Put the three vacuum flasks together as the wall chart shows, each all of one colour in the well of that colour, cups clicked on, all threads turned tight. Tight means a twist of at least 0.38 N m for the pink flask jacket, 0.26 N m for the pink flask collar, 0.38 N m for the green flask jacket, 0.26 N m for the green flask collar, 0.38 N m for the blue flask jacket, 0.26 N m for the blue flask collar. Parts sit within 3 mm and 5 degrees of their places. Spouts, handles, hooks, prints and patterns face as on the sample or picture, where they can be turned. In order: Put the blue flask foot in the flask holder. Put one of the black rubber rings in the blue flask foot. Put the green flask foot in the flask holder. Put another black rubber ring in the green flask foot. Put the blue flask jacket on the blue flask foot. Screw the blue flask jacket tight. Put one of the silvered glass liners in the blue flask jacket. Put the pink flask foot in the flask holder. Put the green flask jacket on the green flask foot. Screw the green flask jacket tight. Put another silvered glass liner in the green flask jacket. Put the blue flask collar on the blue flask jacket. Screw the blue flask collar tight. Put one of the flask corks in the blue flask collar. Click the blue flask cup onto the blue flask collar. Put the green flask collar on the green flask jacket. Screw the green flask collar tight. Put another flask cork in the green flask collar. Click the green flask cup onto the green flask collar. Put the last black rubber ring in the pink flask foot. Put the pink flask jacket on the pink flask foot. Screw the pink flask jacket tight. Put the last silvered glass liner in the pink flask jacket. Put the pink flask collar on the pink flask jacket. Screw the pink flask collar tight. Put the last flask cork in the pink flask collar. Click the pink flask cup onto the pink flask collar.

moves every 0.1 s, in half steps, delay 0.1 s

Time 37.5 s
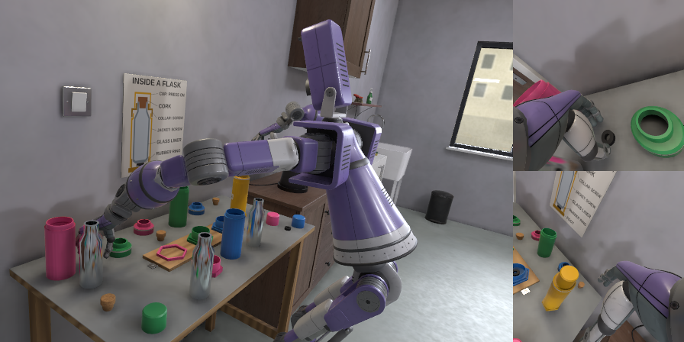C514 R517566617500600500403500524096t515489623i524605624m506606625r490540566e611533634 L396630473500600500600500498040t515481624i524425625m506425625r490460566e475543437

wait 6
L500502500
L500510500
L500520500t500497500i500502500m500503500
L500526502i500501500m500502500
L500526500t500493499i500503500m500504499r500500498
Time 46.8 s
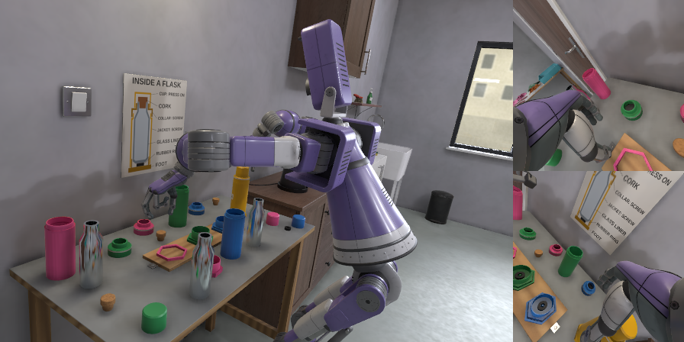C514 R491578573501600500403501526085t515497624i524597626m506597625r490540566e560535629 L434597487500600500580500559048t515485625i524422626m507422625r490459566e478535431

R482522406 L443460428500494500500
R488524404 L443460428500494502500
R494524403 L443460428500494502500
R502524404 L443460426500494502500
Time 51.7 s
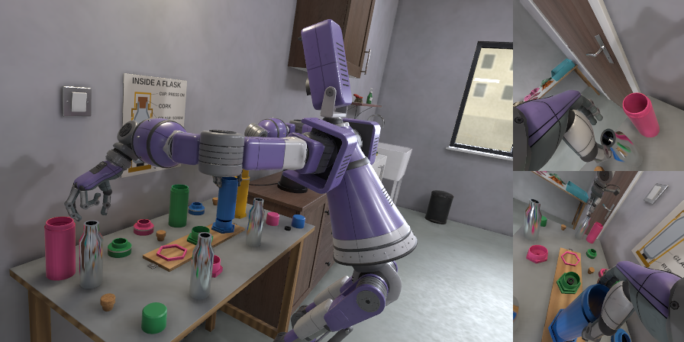C514 R483590556500600499412500453065t515502625i524582626m506582625r490542556e553538625 L404587449500600500572500570048t515485625i524422626m507422625r490459566e484533424

R501500494504498502500
R502504496504500502500
R500510498
R500514500
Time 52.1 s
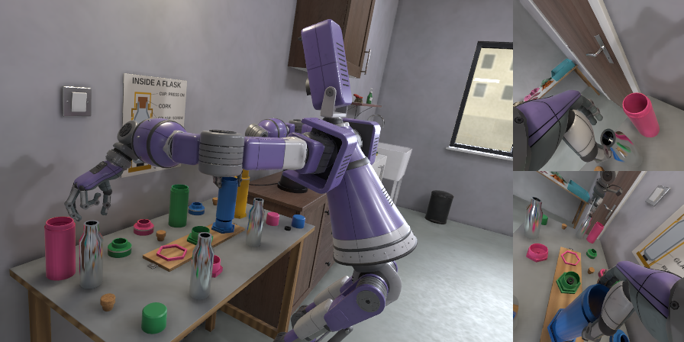C514 R483590555498600502412499452065t515502625i524582626m506582625r490542556e552539625 L404587449500600500572500570048t515485625i524422626m507422625r490459566e484533424

R500514500
R500516500
R500518500
R500518500
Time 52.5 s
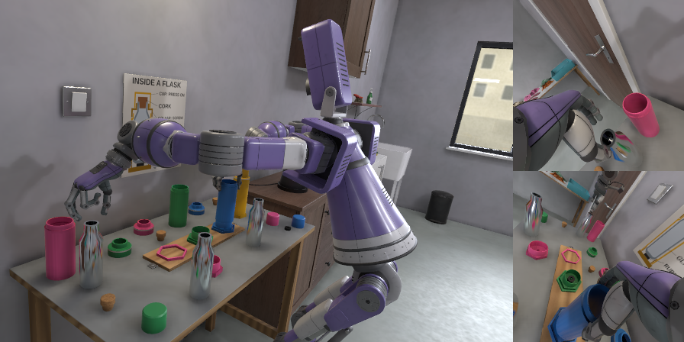C514 R483594555498600502412500452065t515502625i524582626m506582625r490542556e552541624 L404587449500600500572500570048t515485625i524422626m507422625r490459566e484533424

R500516500
R500512500
R500508500
R500504500
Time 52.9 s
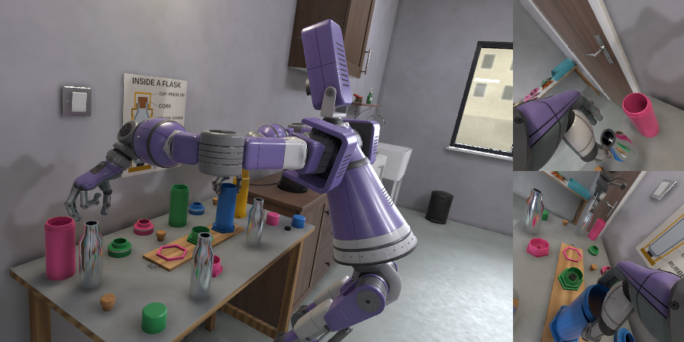C514 R483597555498600502412499452065t515502625i524582626m506582625r490542556e552543624 L404587449500600500572500570048t515485625i524422626m507422625r490459566e484533424

hold
hold
R500502500500542498500
R500502500500584500500
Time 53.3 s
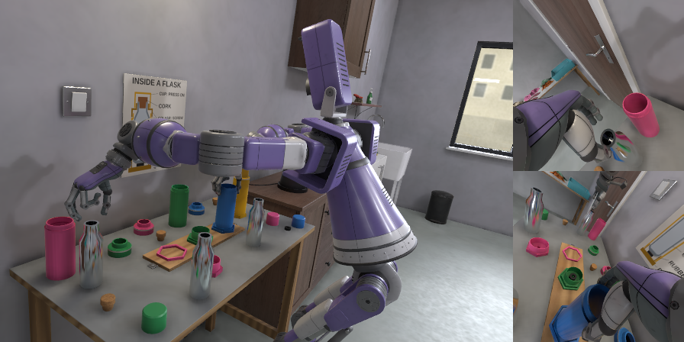C514 R483597555499600502407500463065t514502625i524582626m506582625r490542556e551543624 L404587449500600500572500570048t515485625i524422626m507422625r490459566e484533424

R498502500500604502500
R498502502500612500500
R500502502500614500500e425516430
R500502500500614500500t504527499i498487498r500501500e421482424 L500500500
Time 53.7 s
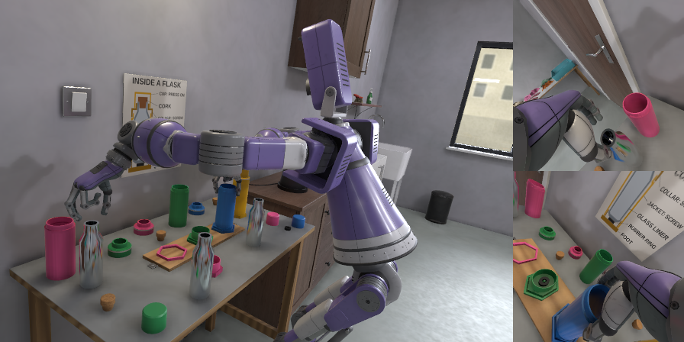C514 R482598556500600502408500540065t513502624i524582626m506582625r490542556e539548613 L404587449500600499572500570048t515485625i524422626m507422625r490459566e484533424

R502502500502612500500e422446418
R502502502502612500500e432432417
R502502502502612500500e444434416
R502502502500612500500e458452423
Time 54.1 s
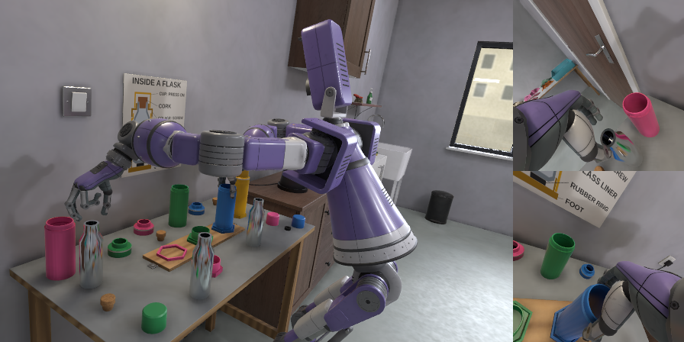C514 R483598556501600501468499595065t514502625i524582625m506582625r490543556e525535596 L404587449500600500572500570048t515485625i524422626m507422625r490459566e484533424

R502502502500612500500
R502502502500612500500e477514449
R504502500500614500500e484506460
R504502500500610500500e489500471 L500500500
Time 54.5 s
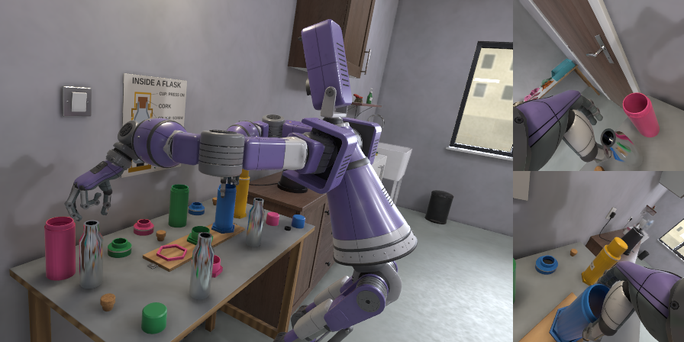C514 R483598557502600500548500588065t514502625i524582625m506582625r490543556e520535586 L404587449500600500572500570048t515485625i524422626m507422625r490459566e484533424

R502502500500608500500
R502502500500596500500t503520500i499490499m500490498
R502500500500560500500t501507501i500497500m500497500
R500500500500520500500t500499500i500501500m500501500
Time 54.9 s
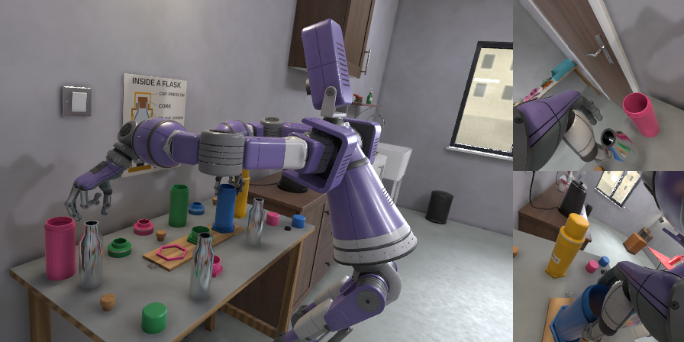C514 R484598557501600499592499540066t514501625i524582625m506582625r490543556e519538584 L404587449500600500572500570048t515485625i524422626m507422625r490459566e485533424

Rt500499500i500502500
Rt500499500i500502500m500502500
Rt500498500i500502500m500502500
Rt501495500i500507500m500507500r500499501
Rt501497500i500509500m500511500r500499505
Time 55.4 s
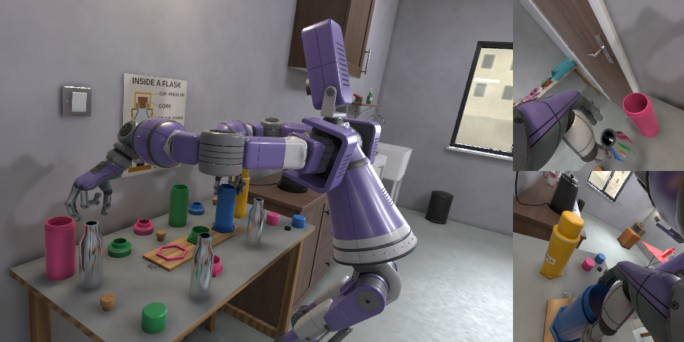C514 R484598557501600499592500539072t513499624i524585625m506586625r490543556e519538584 L404587449500600500572500570048t515485625i524422626m507422625r490459566e485533424

Rt501500500m500508500r500497506
R500500500500490500500t501503500m500503500r500498507
R500500500500456500500t501503500r500499505
R498500500500424500500
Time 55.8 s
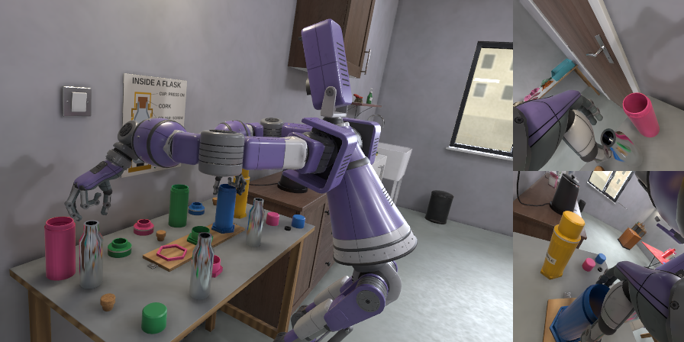C514 R484598557501600499589500545081t515498624i524593625m506594625r490540563e519537584 L404587449500600500572500570048t515485625i524422626m507422625r490459566e484533424

R500500498502404500500t500501500r500500502
R500500498502394500500e506488519
R500500500500392500500e513496533
R498500500500392500500
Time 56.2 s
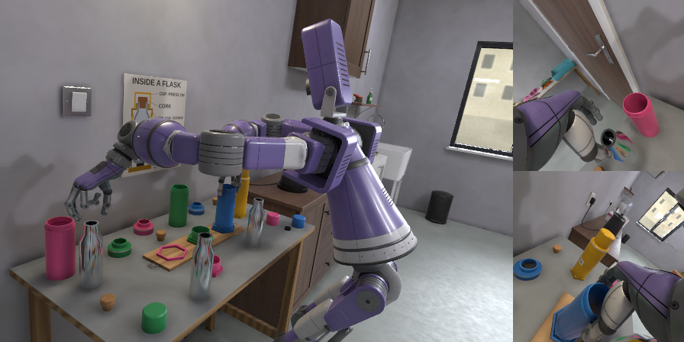C514 R484598556501600500535499594079t515499624i524593625m506594626r490540566e521534588 L404587449500600500572500570048t515485625i524422626m507422625r490459566e484533424

R498498500500392500500
R502500498500388500500
R502500498500388500500
R500500500500388500500
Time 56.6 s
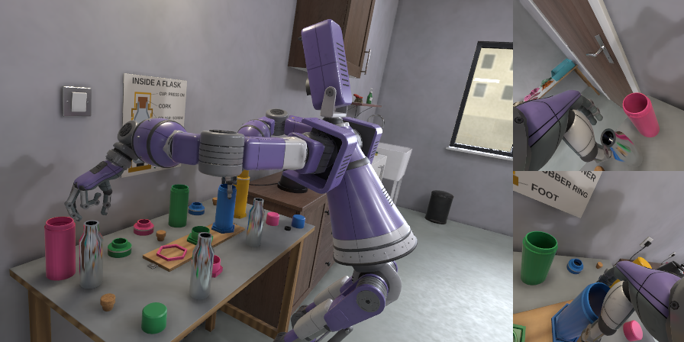C514 R483598556500600501456499590079t515499624i524593625m506594626r490540566e527526599 L404587449500600500572500570048t515485625i524422626m507422625r490459566e484533424

R500500500500390498500
R500500500498392498500
R500502500498390498500
R500500500498394500500e568484561
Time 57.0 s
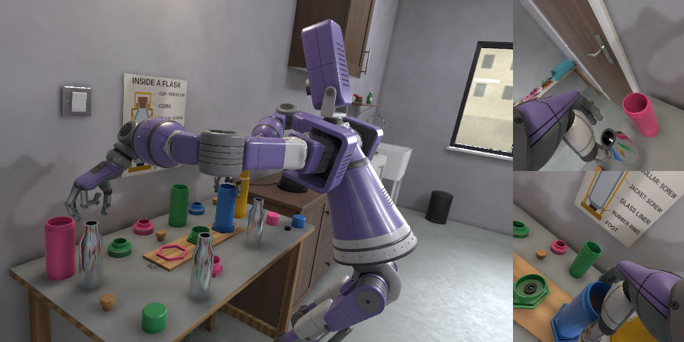C514 R483598556500600502404500527079t515499624i524593625m506594626r490540566e540522614 L404587449500600500572500570048t515485625i524422626m507422625r490459566e484533424

R500500500498404500500
R498500502498416500500t500503500i499496500m500496500
R496498502496444500500t500504500i499495500m500495500
R496498502498470500500t500504500i500495500m500495500
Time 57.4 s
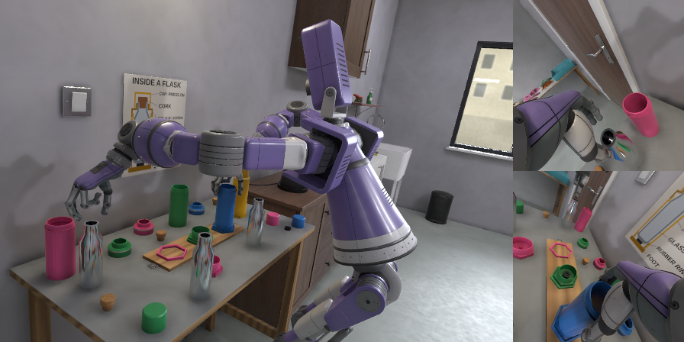C514 R484598556500600501408500460076t515501625i524591625m506592626r490540566e548517619 L404587449500600500572500570048t515485625i524422626m507422625r490459566e485533423

R498500500500488500500t500504500i500496500m500496500
Rt500502500i500499500m500499500
Rt500509500i500496500m500496499r500500499
Rt501519500i499491500m500492499r500500497
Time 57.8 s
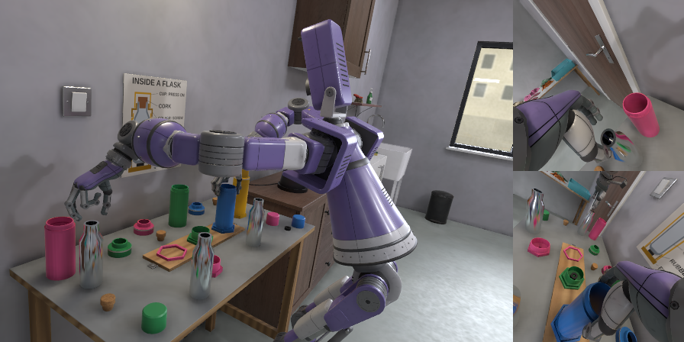C514 R483598556499600501412500452068t515505624i524588625m506588625r490540565e548517619 L404587449500600500572500570048t515485625i524422626m507422625r490459566e485533423

Rt501526498i499487500m500488498
R500500500500512498500r500500497
R500502500500550498500t501526497i499485499m500486498r500500497e493540507 Le500500502
R500502500500586500500
R500500502500606502500t503526497r500500497
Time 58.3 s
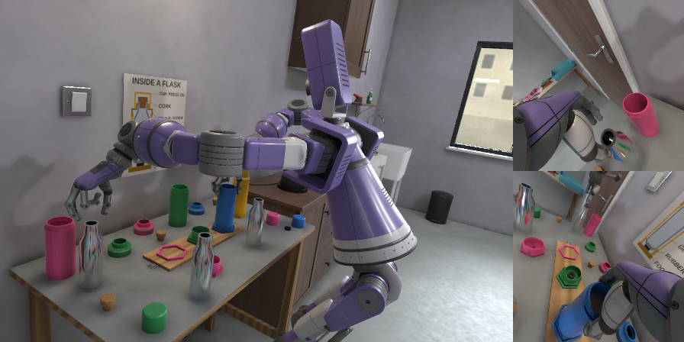C514 R483598556501600501403501474065t514507625i524587625m506587625r490540561e546523619 L404587449500600500572500570048t515485625i524422626m507422625r490459566e484533424

R498500500500612502500r500501497
R498502500500612502500e429516432
R500502500502612500500
R500502500502610500500r500501498e434512417
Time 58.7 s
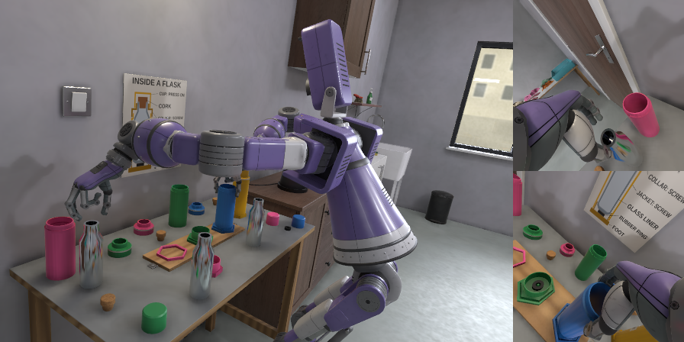C514 R483598556500600500416500554065t514506625i524586625m506587625r490541558e532528607 L404587449500600500572500570048t515485625i524422626m507422625r490459566e484533424

R500502500502610500500
R502500500502612500500e454506423
R500500500500610500500t504527497r500501499
R500502500500610500500e475548451
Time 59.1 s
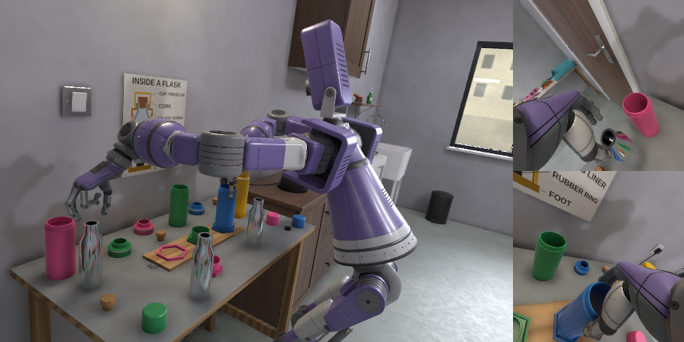C514 R483598556500600500482500598065t514506625i524586625m506587625r490542556e522530591 L404587449500600500572500570048t515485625i524422626m507422625r490459566e484533424

R500502500500610500500e480540458
R500502500502610500500e484512460
R500502500502608500500e489504471
R500500500500608500500
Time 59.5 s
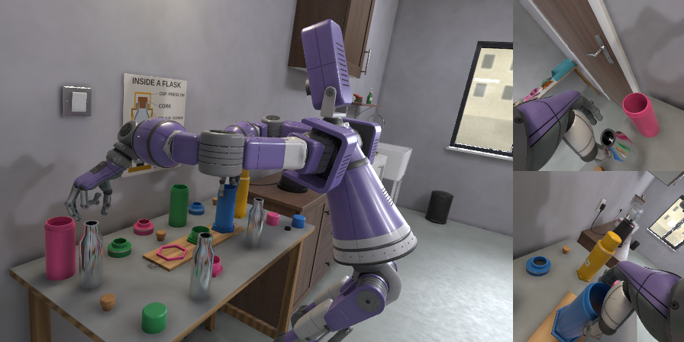C514 R483598556500600500561500579065t516506625i524586625m506587625r490543556e519536584 L404587449500600499572500570048t515485625i524422626m507422625r490459566e484533424

R500500500500590502500t501518499i499491500m500492499
R500500500502550500500t500504500i500498500m500498500
R500498502500514500500t500499500i500501500m500501500
R500498500500502500500t500499500i500502500m500501500
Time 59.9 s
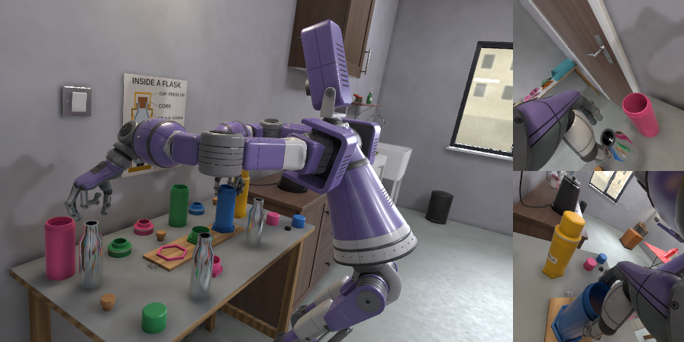C514 R483598556500600501592499539067t515505624i524587625m506587625r490543556e519538583 L404587449500600500572500570048t515485625i524422626m507422625r490459566e485533423

Rt501499500i500502500m500502500
Rt501498500i500503500m500502500
Rt500495500i500506500m500506500r500499502
Rm500505500r500499505
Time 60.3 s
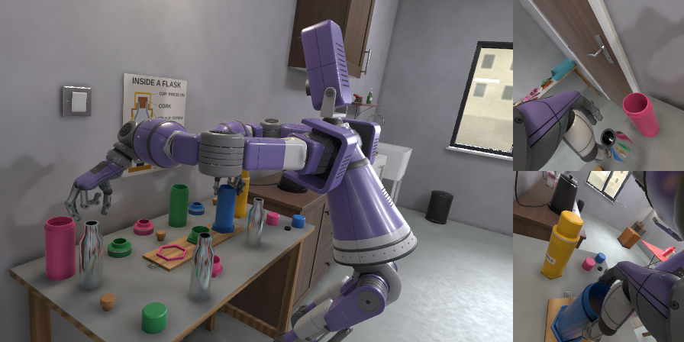C514 R483598556500600501592500538072t516503624i524590625m506590625r490543556e519538583 L404587449500600500572500570048t515485625i524422626m507422625r490459566e485533423

Rt500498500i499503500r500499505
R500500500500482500500r500499505e500488498
R500500500500448500500t500501500r500499505
R500500500500418500500r500499505
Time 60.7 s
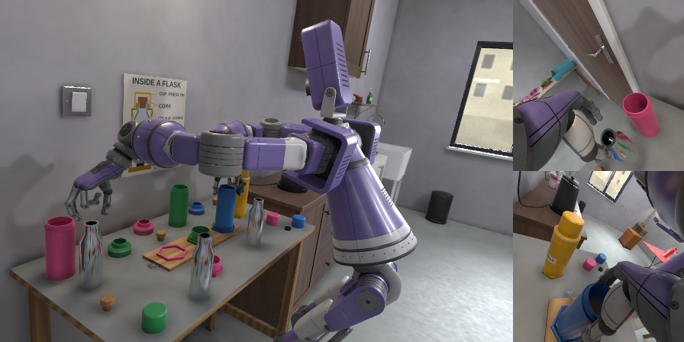C514 R483598556500600501588500548080t515499624i524594625m506594625r490541562e519536583 L404587449500600500572500570048t515485625i524422626m507422625r490459566e484533424

R500500500500402500500e505486513
R502500500500394500500e508492523
R500500500500390500500e514496538
R500500500500390500500
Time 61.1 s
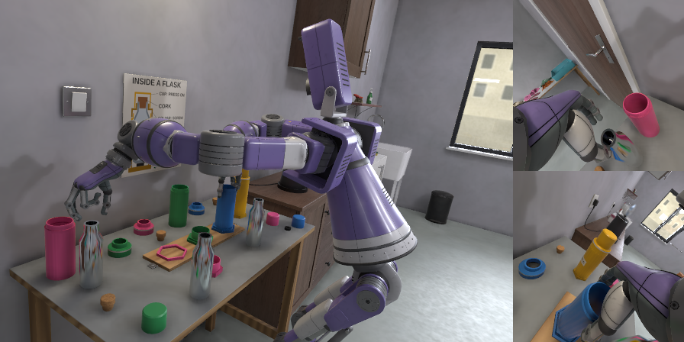C514 R483598556500600500532500595079t515500624i523594625m506594625r490540566e521534588 L404587449500600500572500570048t515485625i524422626m507422625r490459566e484533424

R500500500500390500500
R500500500500392498500
R500500500500390498500
R502500500500392500500
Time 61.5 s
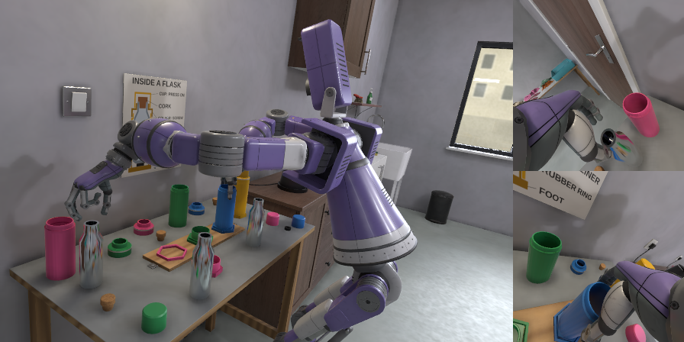C514 R483598556500600500452500587079t515500624i523594625m506594625r490540566e527527600 L404587449500600500572500570048t515485625i524422626m507422625r490459566e485533423

R502500500500390500500
R500500500500392498500
R500500502500390498500
R500500502498394500500e566482557
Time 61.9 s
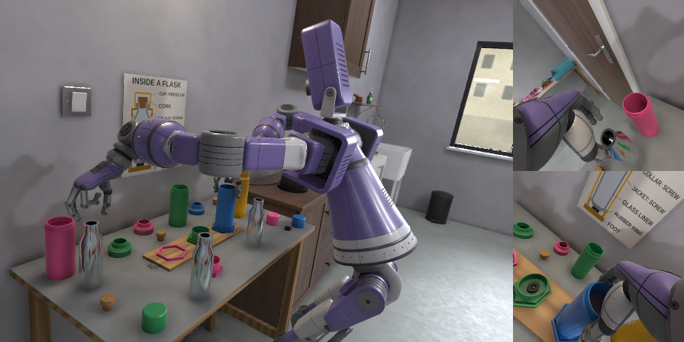C514 R483598556500600501403500523079t515500624i523594625m506594625r490540566e541523615 L404587449500600500572500570048t515485625i524422626m507422625r490459566e485533423

R500502502498404500500
R498500502498424500500t500505500i500495500m500495500
R496498502498450500500
R496498502498472500500t500505500i500495500m500495500
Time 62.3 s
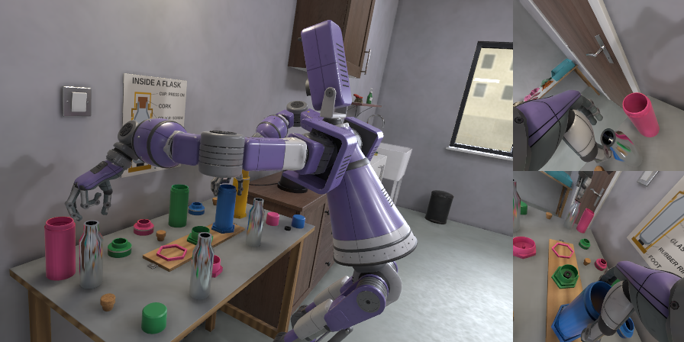C514 R484598556500600501409500459075t515502624i523591625m506592625r490540566e548518619 L404587449500600500572500570048t515485625i524422626m507422625r490459566e485533423

Ri500499500m500499500
Rt500510500i500495500m500495499r500500499
Rt500520499i500490500m500490499r500500497
Rt501527498i499487500m500487499
